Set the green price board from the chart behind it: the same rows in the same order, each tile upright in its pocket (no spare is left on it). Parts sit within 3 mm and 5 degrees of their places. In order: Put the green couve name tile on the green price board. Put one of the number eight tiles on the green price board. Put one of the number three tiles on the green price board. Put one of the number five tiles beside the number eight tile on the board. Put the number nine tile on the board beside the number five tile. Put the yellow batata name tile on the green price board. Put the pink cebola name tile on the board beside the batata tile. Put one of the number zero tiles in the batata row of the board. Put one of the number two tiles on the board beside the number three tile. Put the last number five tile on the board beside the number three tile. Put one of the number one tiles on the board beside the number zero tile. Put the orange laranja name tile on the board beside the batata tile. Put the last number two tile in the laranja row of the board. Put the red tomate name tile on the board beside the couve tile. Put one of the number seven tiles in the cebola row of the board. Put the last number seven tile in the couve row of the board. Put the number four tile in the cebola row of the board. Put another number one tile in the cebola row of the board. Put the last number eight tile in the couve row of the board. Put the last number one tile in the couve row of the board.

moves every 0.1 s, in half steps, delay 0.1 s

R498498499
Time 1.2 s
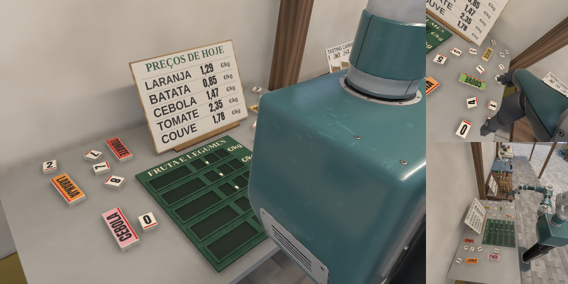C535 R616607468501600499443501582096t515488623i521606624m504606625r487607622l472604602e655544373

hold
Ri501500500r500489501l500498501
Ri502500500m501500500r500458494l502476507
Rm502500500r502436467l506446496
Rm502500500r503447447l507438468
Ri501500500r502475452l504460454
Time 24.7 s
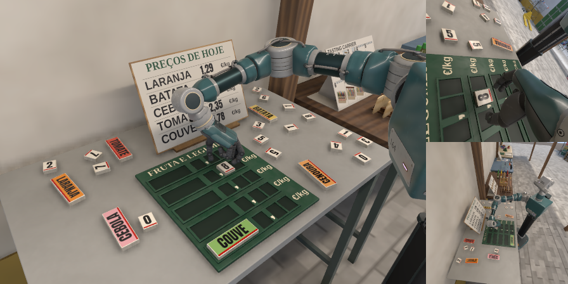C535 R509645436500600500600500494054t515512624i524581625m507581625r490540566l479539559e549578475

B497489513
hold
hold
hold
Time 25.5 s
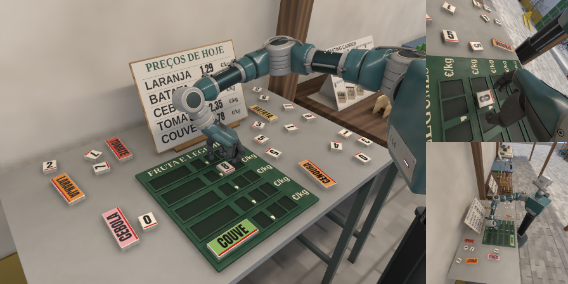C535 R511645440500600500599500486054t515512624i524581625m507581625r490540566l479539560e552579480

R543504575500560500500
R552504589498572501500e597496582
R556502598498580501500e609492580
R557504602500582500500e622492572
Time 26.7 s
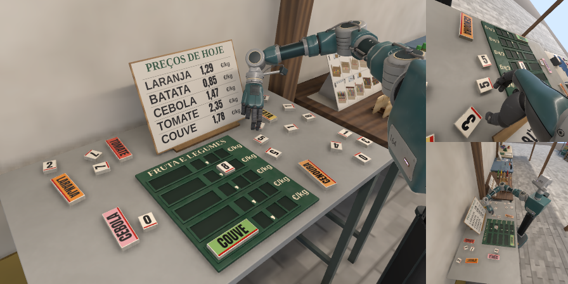C535 R543649500500600500481500402054t515512624i524581625m507581625r490540566l479539560e618572509

R525518543500538500500
R516520526501522502500
R509514510500510500500
R505504503
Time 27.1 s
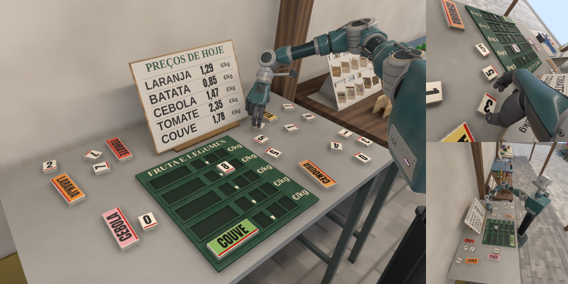C535 R546653507500600499462500408054t515512624i524581625m507581625r490540566l479539560e623571509

hold
hold
R502500499
R502502501
R503506503
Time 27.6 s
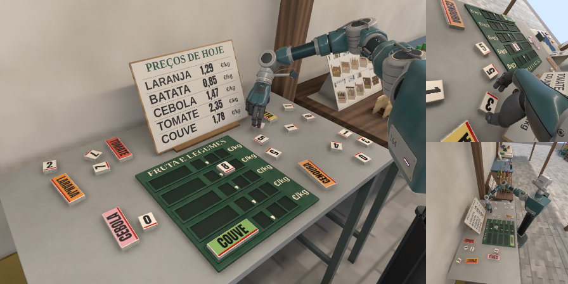C535 R547653507500600499462500408054t515512624i524581625m507581625r490540566l479539560e622571509

R502512501502498501500
R502518501
R502520499500500500500t500503500i500497500m500497500
R502516499t500505500i500495500m500495500
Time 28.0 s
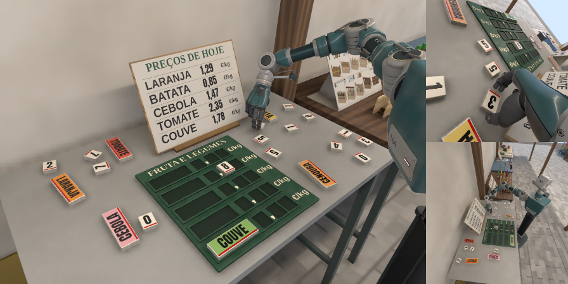C535 R547656508500600500462500407054t515513624i524581625m507581625r490540566l479539560e621572509

R501512498i500495500m500495500
Rt500505500i500495500m500495500
Rt500504500i500496500m500496500
Rt501500500i500499500m500499500
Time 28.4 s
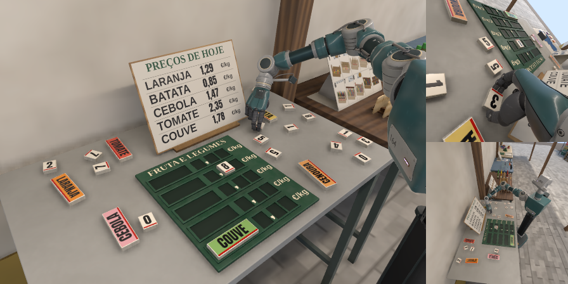C535 R547658508500600500462500407044t515517625i524575626m507575626r490540566l479539560e620572509

Rt501506499i500498499m500498499r500500499l500500499
R501494498t501512498i499495499m500496498r500500497l500500497
R501476498t501515497i499493499m500494498
R503456495r500500497
R502452485500496500500t500514498i500492499m499493499r500500497l501501498
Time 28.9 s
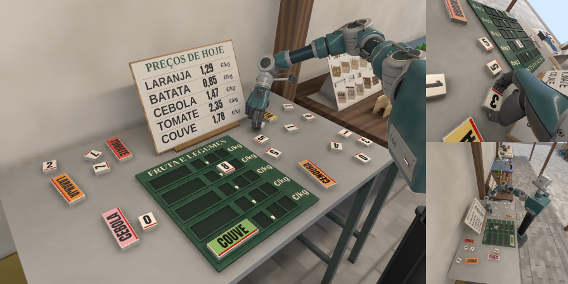C535 R547655508500600500462500407042t515519624i523575625m507575625r490540563l479539557e622571509

R500460471500492500500l501501498
R494474445500484500500r500500497l501501498
R491484421500476500500r500501497l500500498
R486492391500466500500
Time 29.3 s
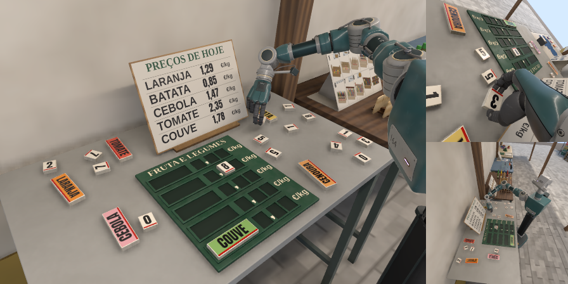C535 R546648500500600500470500405041t514518624i524575625m506575625r490540560l479540555e623571509

R484496369500460500500t501514498i499493499m500493498r500501498l500500498
R484498356500456500500
R485498352500454500500e432514502
R483498353500454500500t501513498r500501499l500501498e417514495
